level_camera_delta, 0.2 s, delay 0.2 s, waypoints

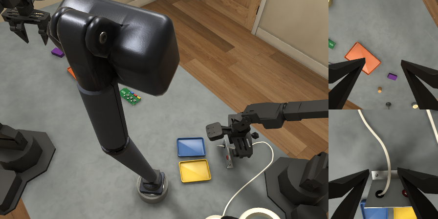R 240 791 438, -3 100 1, 9 1 -100, 52. L -457 577 757, -3 100 -2, -99 -3 14, 66. Camera 823, 0 79 61, 100 0 0

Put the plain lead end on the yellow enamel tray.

R500500498500500500493 L500500500500500500500
